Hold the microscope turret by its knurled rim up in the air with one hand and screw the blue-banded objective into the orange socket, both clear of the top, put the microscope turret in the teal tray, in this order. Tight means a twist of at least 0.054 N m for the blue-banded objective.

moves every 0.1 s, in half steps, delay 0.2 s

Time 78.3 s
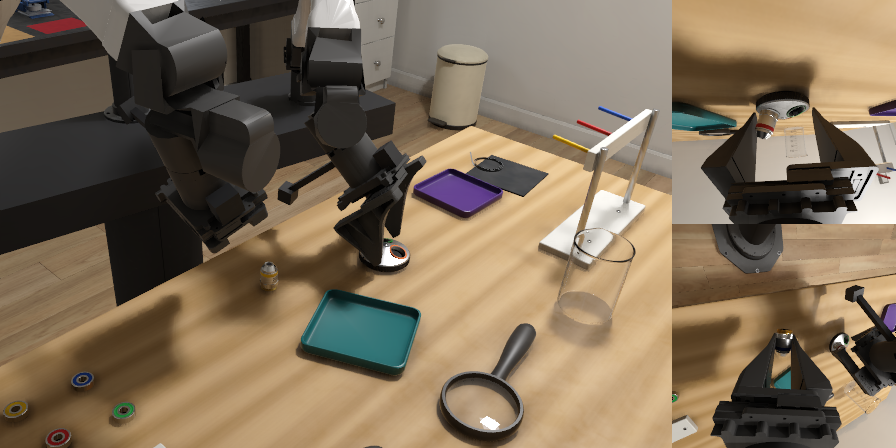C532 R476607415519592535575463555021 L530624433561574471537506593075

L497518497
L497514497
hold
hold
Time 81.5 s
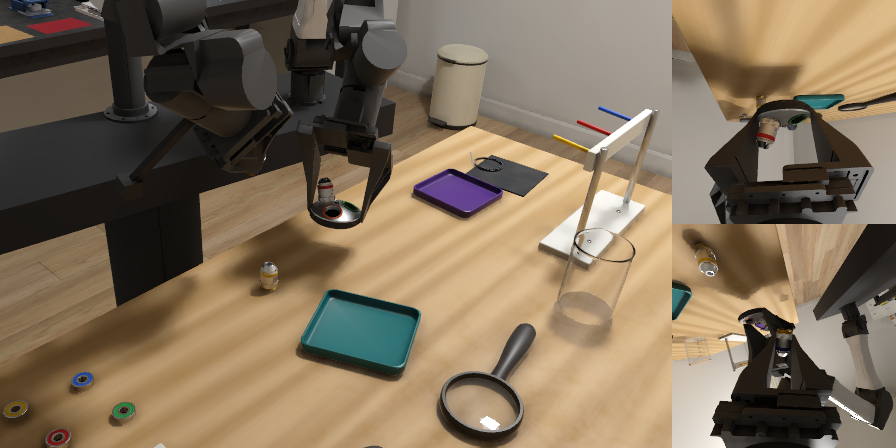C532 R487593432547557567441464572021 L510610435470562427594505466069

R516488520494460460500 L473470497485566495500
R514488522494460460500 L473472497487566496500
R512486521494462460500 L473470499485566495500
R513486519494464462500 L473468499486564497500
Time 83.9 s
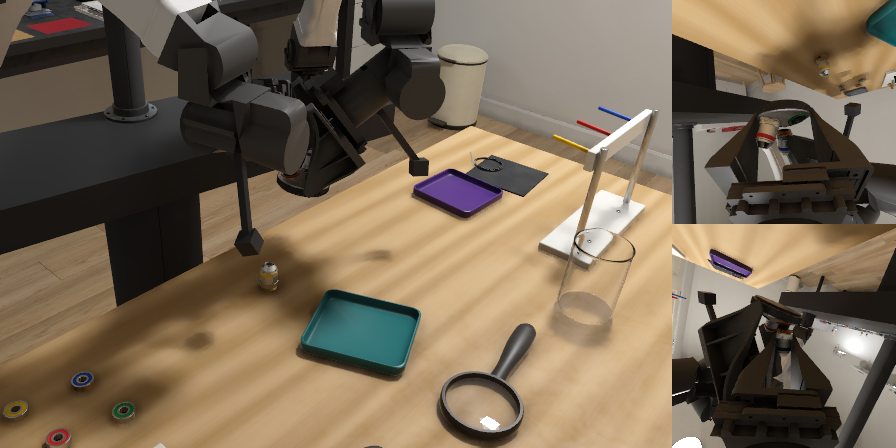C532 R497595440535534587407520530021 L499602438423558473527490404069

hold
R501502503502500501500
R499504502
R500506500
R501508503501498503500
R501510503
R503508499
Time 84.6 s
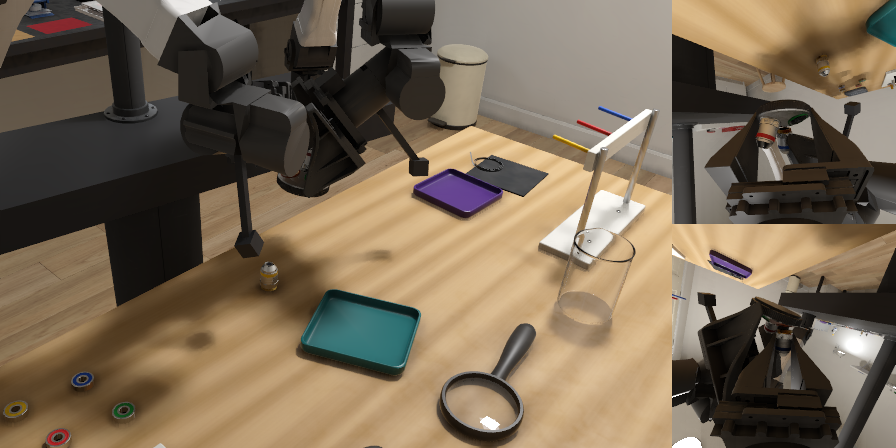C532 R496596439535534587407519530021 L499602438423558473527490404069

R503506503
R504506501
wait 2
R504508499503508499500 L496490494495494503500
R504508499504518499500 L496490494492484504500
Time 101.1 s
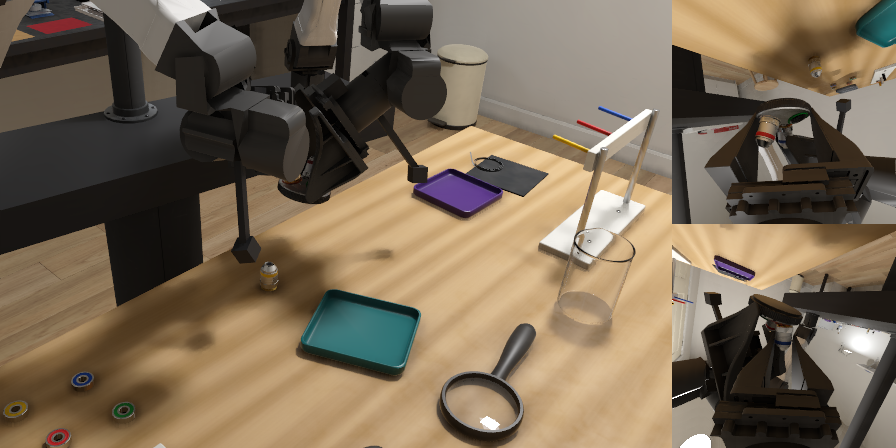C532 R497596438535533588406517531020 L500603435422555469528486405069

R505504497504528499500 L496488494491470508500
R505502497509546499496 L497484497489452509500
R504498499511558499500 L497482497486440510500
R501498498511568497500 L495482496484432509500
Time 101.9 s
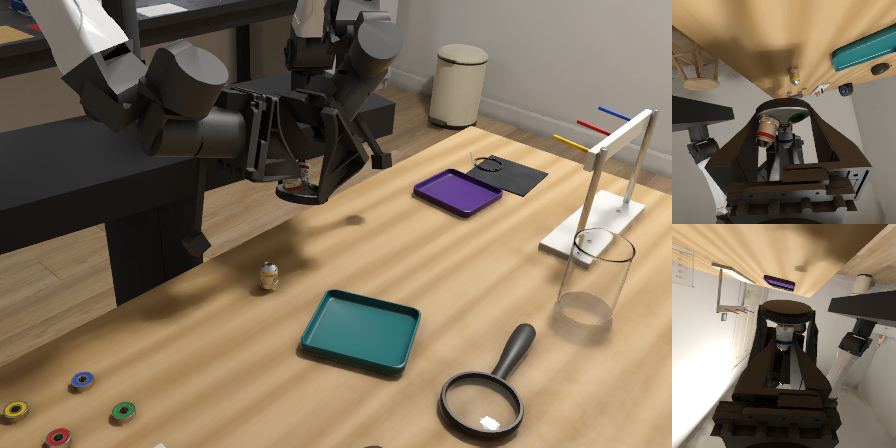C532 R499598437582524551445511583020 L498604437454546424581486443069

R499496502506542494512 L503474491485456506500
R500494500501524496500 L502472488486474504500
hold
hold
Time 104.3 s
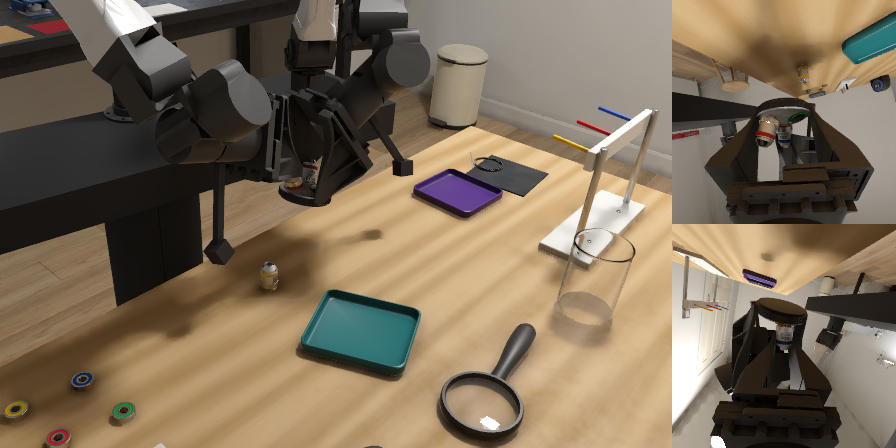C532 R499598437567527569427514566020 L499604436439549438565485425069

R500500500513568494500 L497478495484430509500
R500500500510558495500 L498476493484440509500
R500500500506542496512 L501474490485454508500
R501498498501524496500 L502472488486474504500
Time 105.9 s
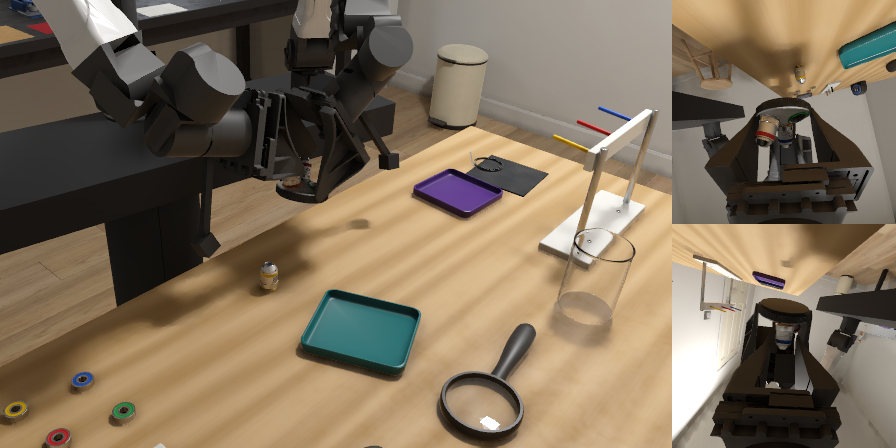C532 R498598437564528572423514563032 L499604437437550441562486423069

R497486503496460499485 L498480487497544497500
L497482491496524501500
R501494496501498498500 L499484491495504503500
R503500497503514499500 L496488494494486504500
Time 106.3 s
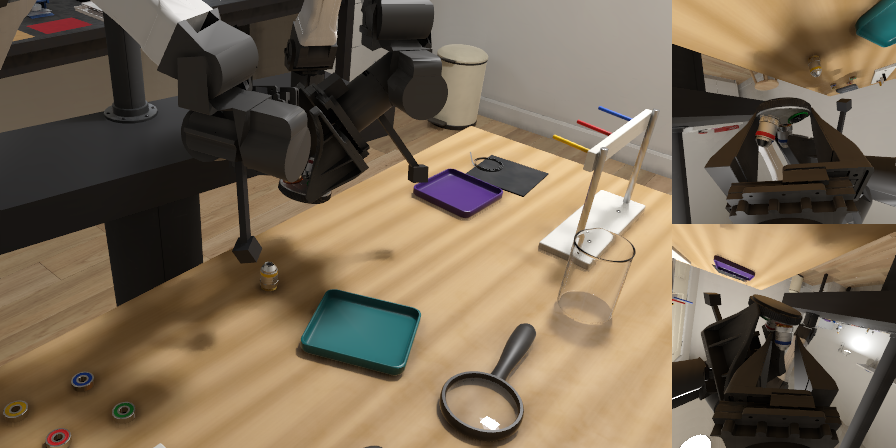C532 R497596438535533588406517531020 L500602435422555469528486405069

R505504497504528499500 L497488495491470508500
R505504497506544500496 L497486497489454509500
R505500497511558499500 L497482497486440510500
R501498496511568497500 L497480497486432510500
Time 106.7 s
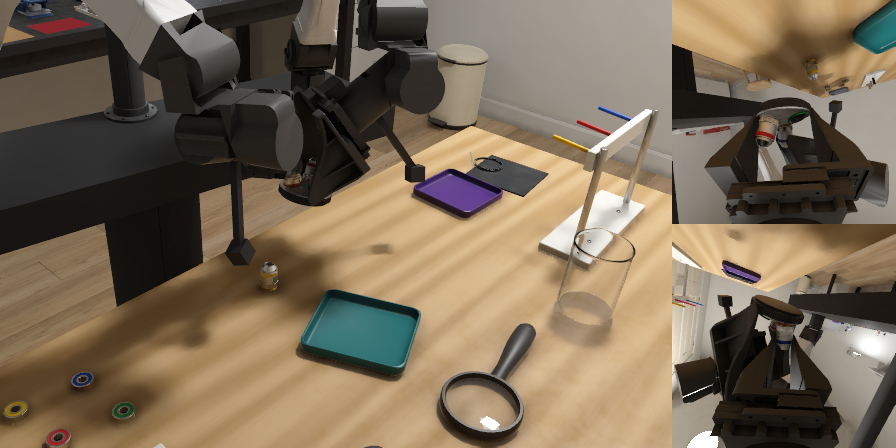C532 R498597437546531583411516543020 L499604435426553458541486410069

R498498499513570498500 L494482498485430512500
R497502501514572496500 L494482498484430511500
R499502502513568494500 L499480496484430509500
R500500500510558495500 L502476494485440508500
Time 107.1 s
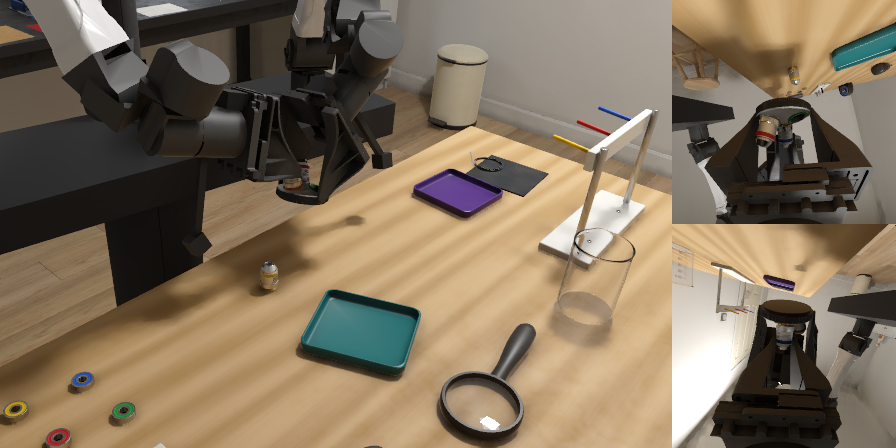C532 R499598437582524552445511583020 L498604437454546424581486443069

R501496498506542494500 L504474489485456508500
R499496497504524495500 L502472488486474504500
R498496499 L504474487489488503500
L504472487
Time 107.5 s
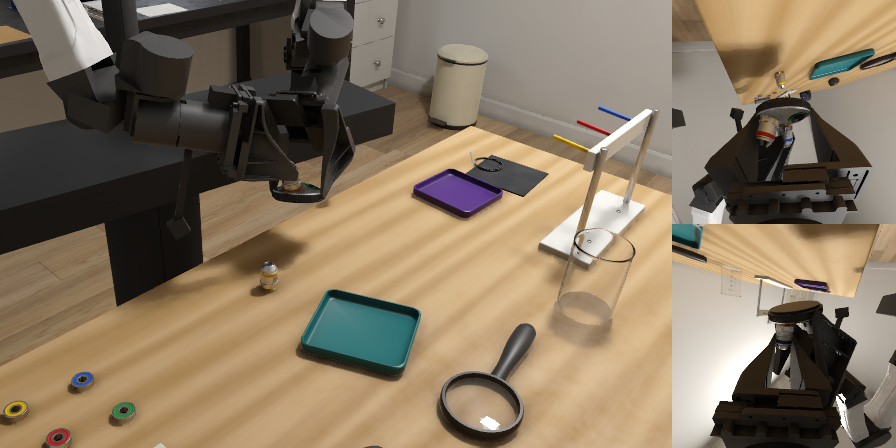C532 R499599437595519525473506596020 L497605437478542412595488470069

hold
R500496500498500499512
R500498500
R500500500501498498500 L506472487489500501500
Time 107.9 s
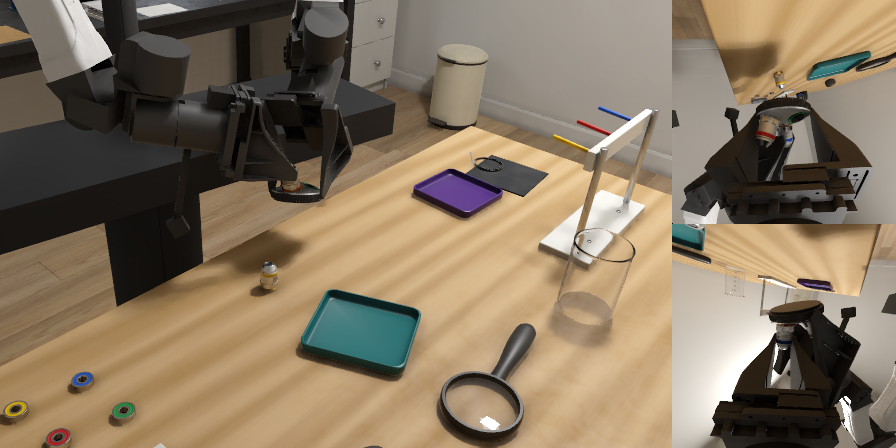C532 R499598437595519525473506596031 L497605438479543412595488471069

R499498502498486499500 L507472485490512499500
R499500504496472501500 L505472485491528495500
R498500499491454503500 L504470480494546494500
R498498499488438504500 L505470479496562492500
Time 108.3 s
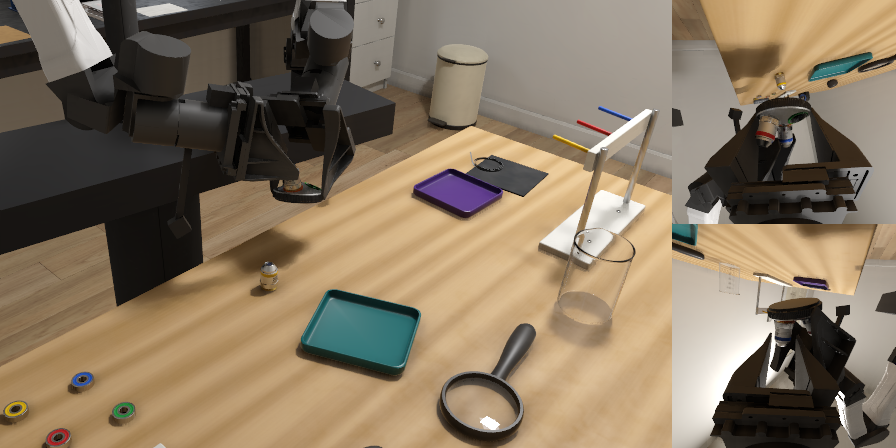C532 R499598437592519533465507593032 L498605438472544415592488463069

R498496499486428504500 L505472479497572491500
R496494501487428502500 L504476482497574491500
R496494501487430500500 L503478484497574491500
R496492501490434499500 L506478483498570493500
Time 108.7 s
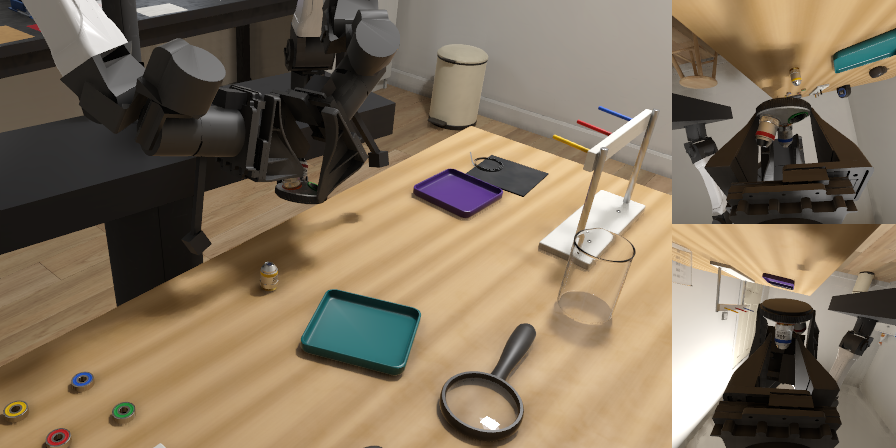C532 R499598437572526564432513572032 L498604437444548433571487431069

R497490501492444497500 L504476482497560495500
R497486503494460498485 L501478485497544497500
R497488503498478499500 L497480491496524501500
R501492496500496500500 L498484493495504503500
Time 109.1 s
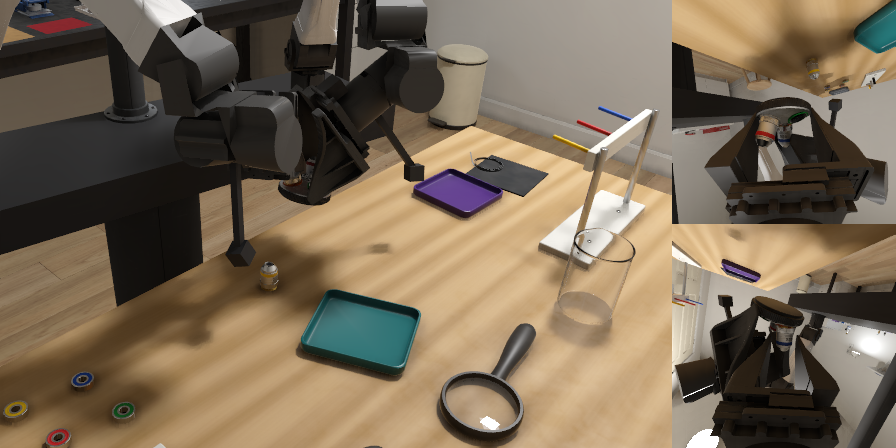C532 R497597438537531587407517534026 L499603435423554467531487406069

R504500495502514501500 L496488494494486504500
R506502496504530499500 L500488494492470506500
R505502497506546500496 L499486496489454509500
R504500499510560501500 L497482497486440510500
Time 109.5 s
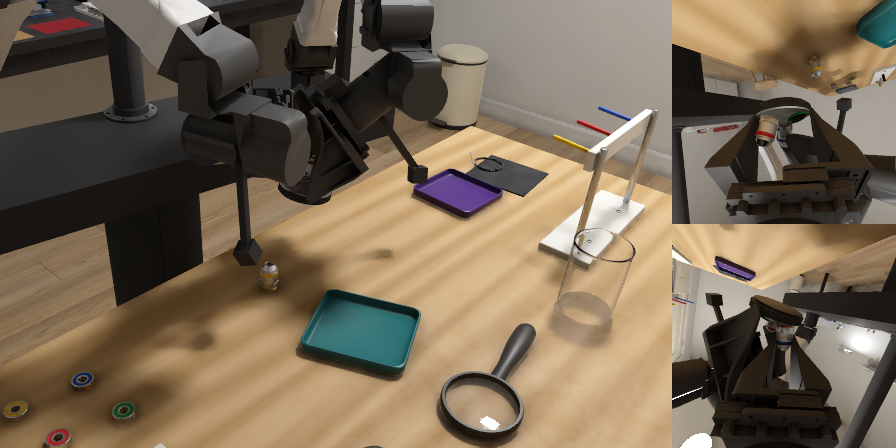C532 R498597437543531585410516540020 L499603435425554462537487408069

R503498497511568499500 L496482499486432510500
R500500500513570498500 L496482499486430510500
R499500502514572496500 L497482497484428509500
R499500502515570494500 L497480495484430509500
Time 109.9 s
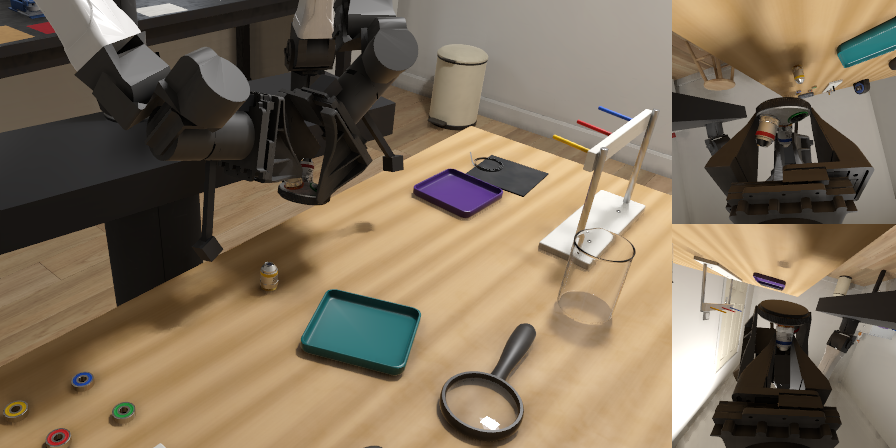C532 R499598437571527565431513571020 L499604436442548434569486429069

R499498502513558494500 L500476494484440509500
R500498500508542494512 L503474491485456508500
R500496500504522495500 L503472486486474504500
hold
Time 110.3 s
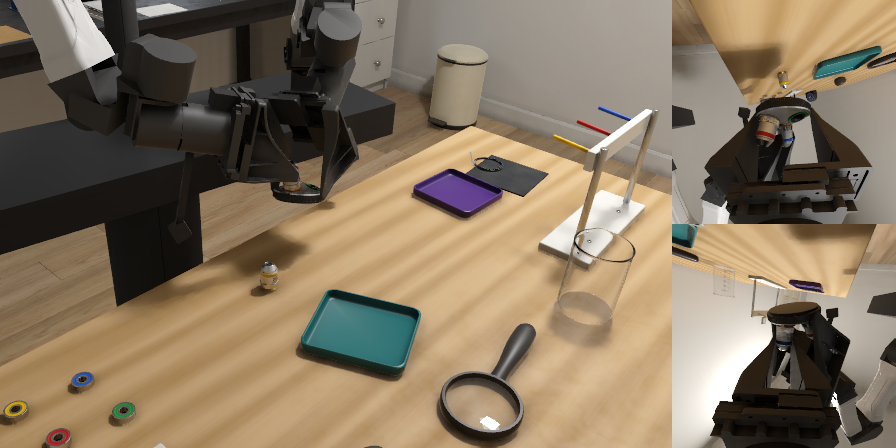C532 R499599437594520528470505595027 L498605438475543413594488467069

hold
R499494502499498497500 L501468485485502499500
R499494502496486499500 L499468483488514498500
R498496506494470500500 L499468483491530497500
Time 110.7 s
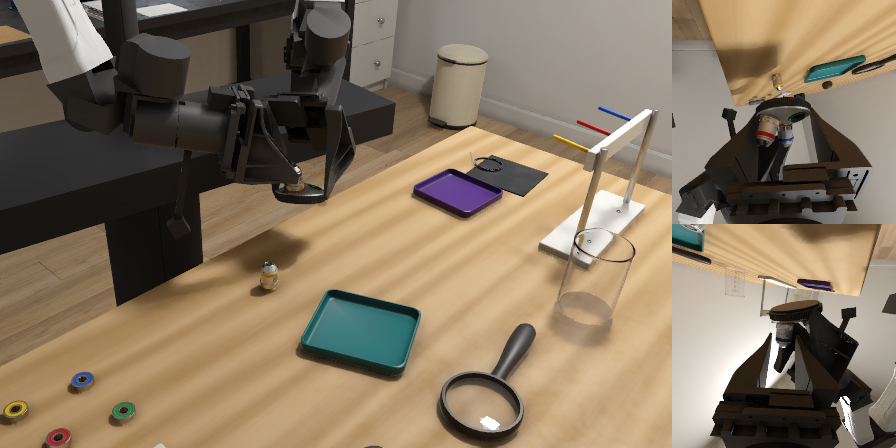C532 R499599437595519525474505596032 L498605438480543412596489473069

R499494502491452501500 L503468480494550494500
R498494499489438503500 L505470479494564492500
R496494499486430504500 L505474479497572491500
R494496498487428502500 L504476480497572491500
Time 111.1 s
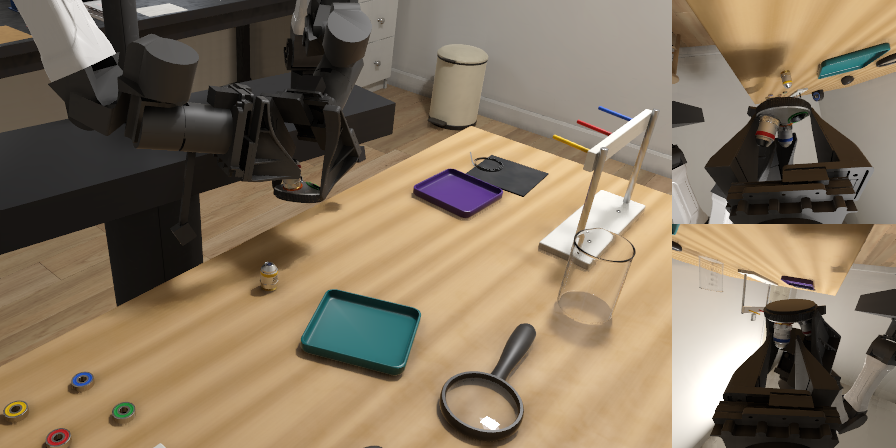C532 R499598437586521546452509587032 L498604438460546420586488450069

R494496498487430500500 L504476482497572491500
R496494499487434500500 L503478484499572491500
R497488503492444499500 L501478484497562495500
R498486506494458498485 L500478487496544499500
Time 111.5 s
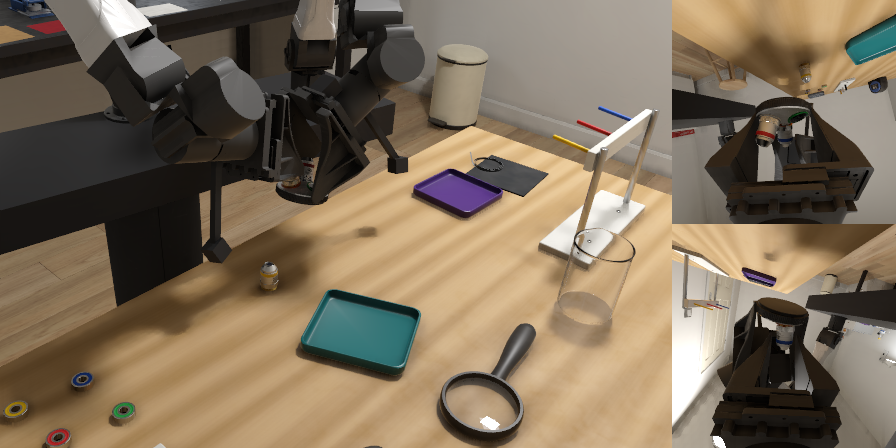C532 R498598437551530581414516548032 L499604436429553454547487413069

R497488503 L498480493496524501500
R501492496501498498500 L498484493495506503500
R506500496503514499500 L498486493494486504500
R506504496504528501496 L497488495493470508500
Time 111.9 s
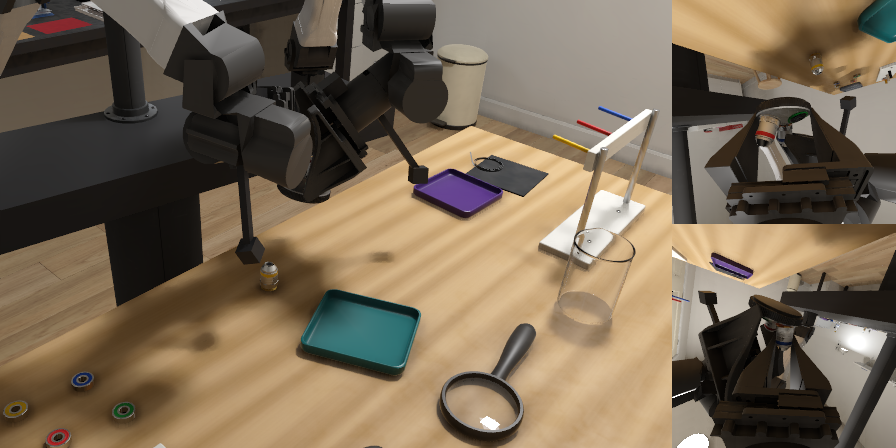C532 R497596438536532588407517532020 L499602435422555469528486405069

R505502497506544500500 L497484497489452509500
R504500499508558501500 L493482496486440510500
R503498497511568499500 L496480499486432510500
R500500500513572498500 L496482499486430510500
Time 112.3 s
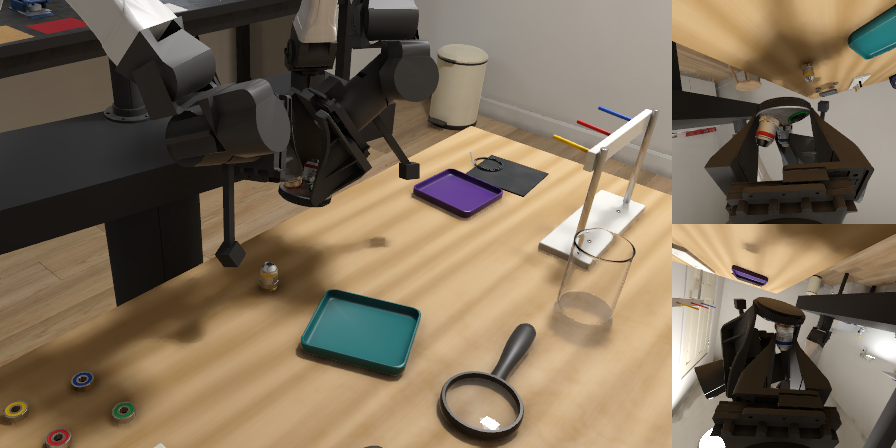C532 R499598437558529576419515556020 L499604436433551446555486418069

R499502502514570496500 L496480499484430509500
R502502501513568494500 L499478496484432511500
R503500499511558493500 L501476492482442509500
R499498497508542494512 L499472489485456508500
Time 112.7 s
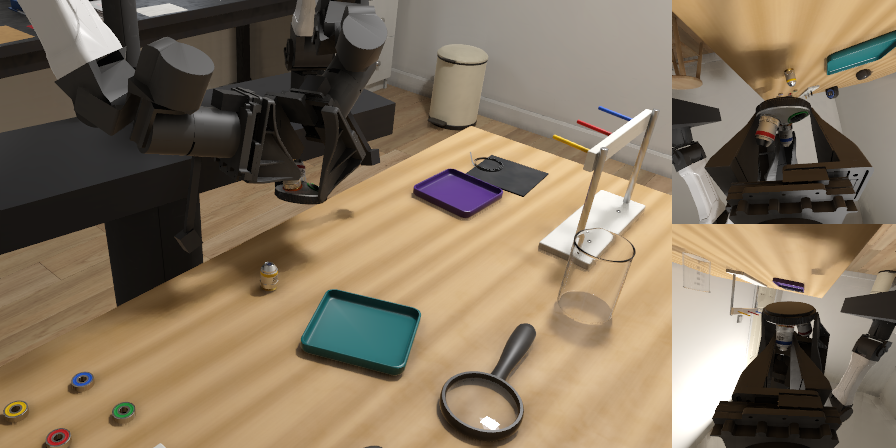C532 R499599437588523542455508589020 L498604437463545419587487453069

R499496497504524495500 L503470486486474504500
hold
hold
R499496502501498498500 L499470485487502500500
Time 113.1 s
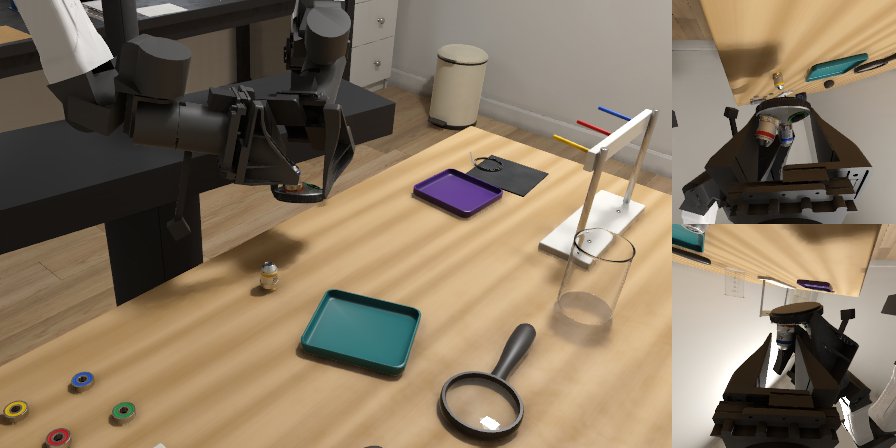C532 R499599436595519524474506596032 L498605438479543412595489472069

R499496504498486499500 L499470485488514498500
R500494506496470501500 L499468485491530497500
R500494500491452501500 L504470482494548494500
R499494497487438502500 L505472479494562492500
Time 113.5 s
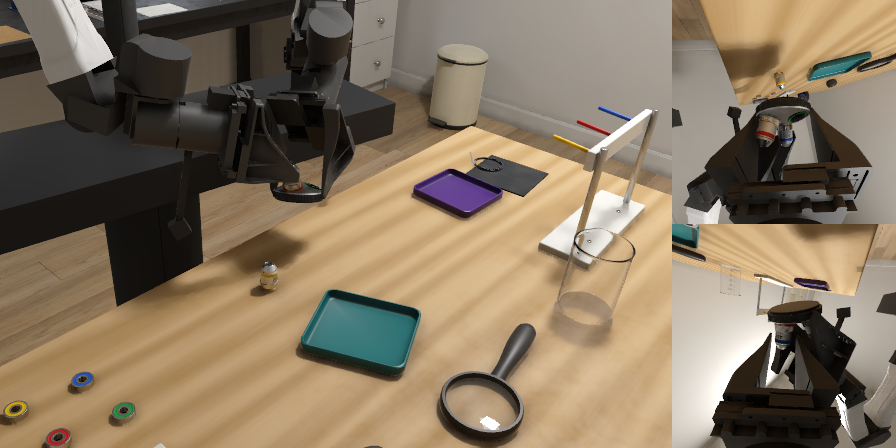C532 R499599437592520533465507593032 L498605438472544415592488464069

R494496498486430504500 L505474479497572491500
R494496500486428504500 L505474479497574491500
R494496500487430502500 L504474480497572491500
R496492501488432498500 L504478482499570491500
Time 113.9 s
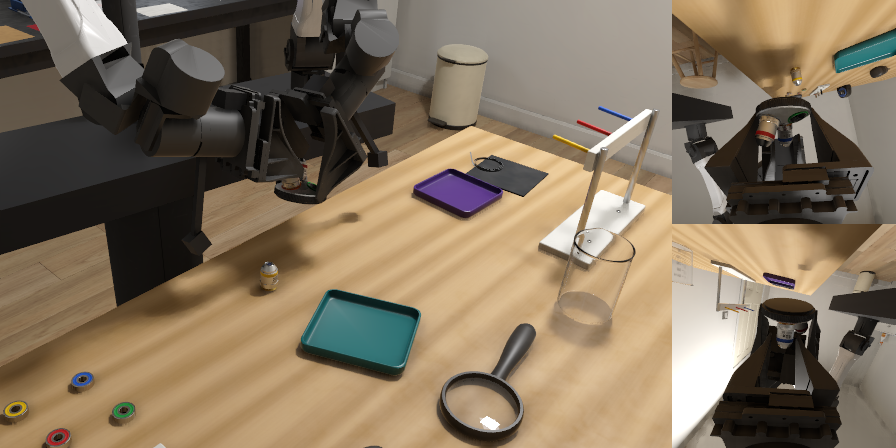C532 R499598437568526568428513568032 L498604437440549437567487427069

R497488503492444497500 L503480486497560495500
R498486506496458499485 L500480487496546499500
R497490501498480499500 L499482491496524501500
R501494496501496498500 L497482491495506503500
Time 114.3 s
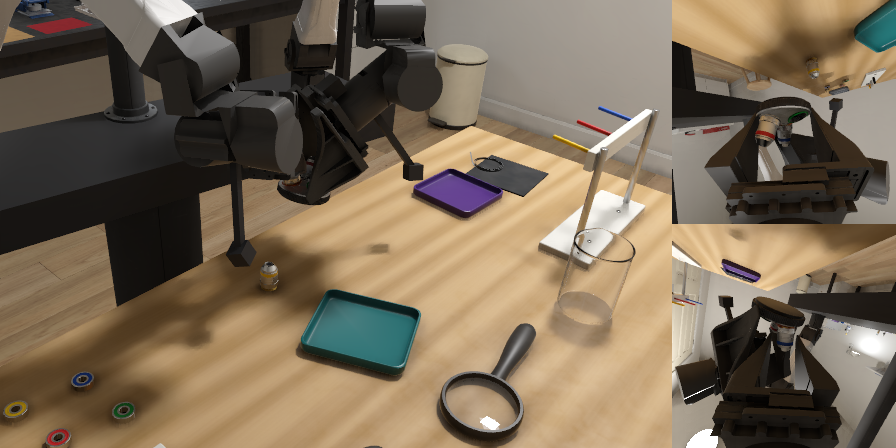C532 R497597438537531587407516534020 L499603436423554466532487406069

R504500499503514499500 L496486492494486504500
R507502498504528501496 L498488493491470508500
R506502496506546500500 L497484495489454509500
R506498496509560499500 L495480496486440510500
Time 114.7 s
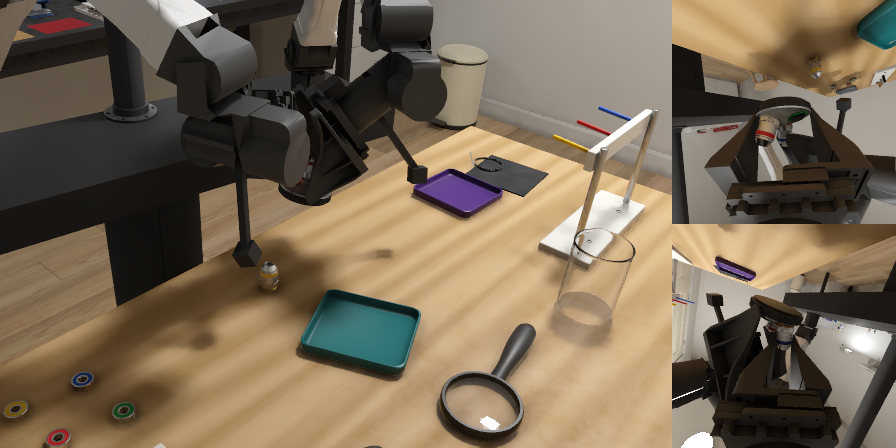C532 R498598438542531585409515540020 L499604436425554462538487408069

R501498498511568499500 L494478498484434509500
R499500502511570497500 L494480498484430511500
R499502502514570496500 L495482496484430511500
R499502502515568494500 L496478494484432511500
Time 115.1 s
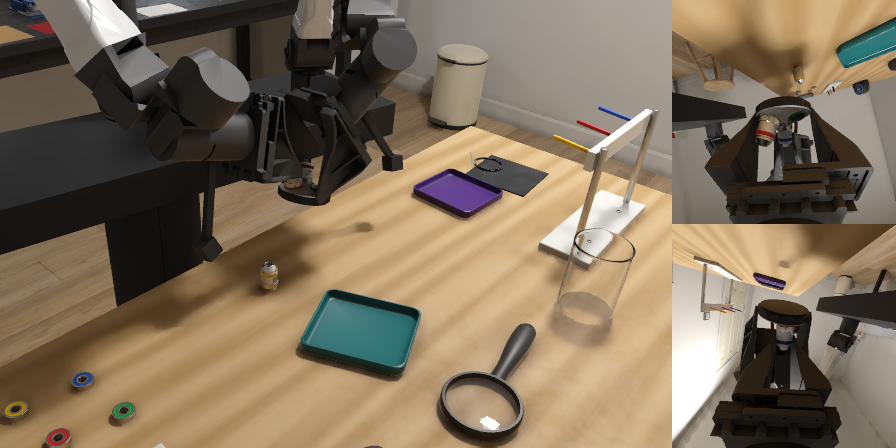C532 R499598437575526560435512575020 L498604436447548430574486434069

R500498500511558493500 L499474491485442508500
R498496499508542494500 L501470490484456505500
R499494497504524495500 L503468486484474503500
hold
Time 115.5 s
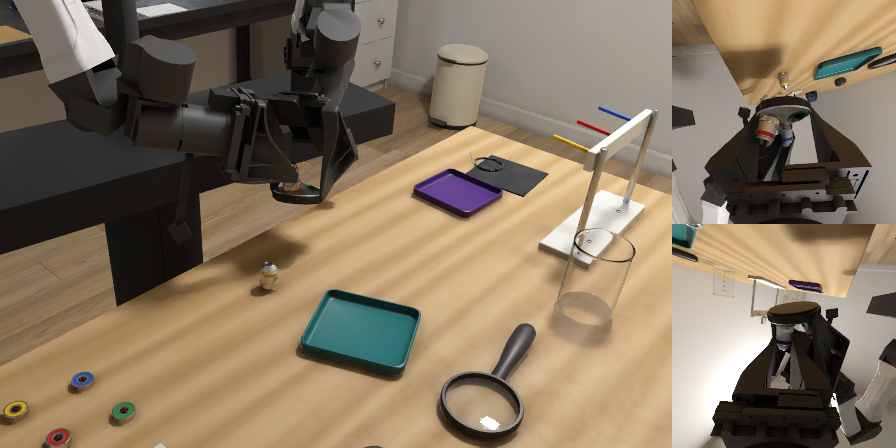C532 R499599437594520528470506595020 L497605438476544413594488467069

hold
hold
R500498500499500497512
R502500501496498499500 L503472484489500501500
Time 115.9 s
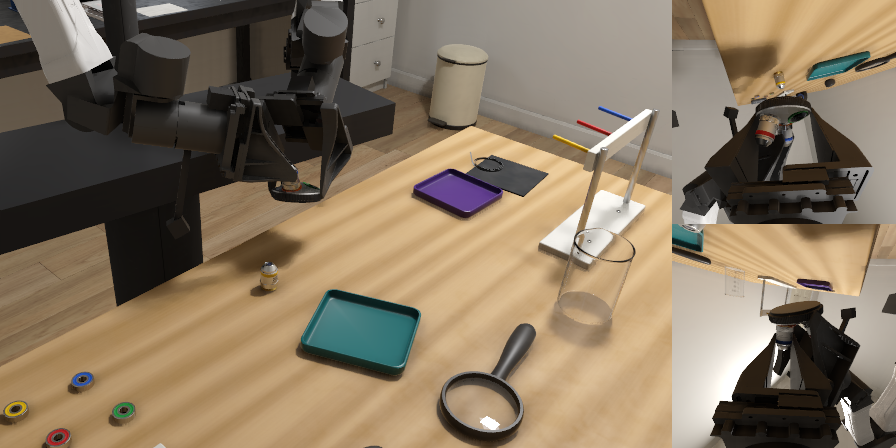C532 R499599437595519525474505596020 L497605438479543412595488471069

R501500498496488501500 L505470485490512499500
R500500500493472502500 L506470483491528497500
R501498503491452503500 L505468479492548493500
R497496501488436504500 L503470478495564490500
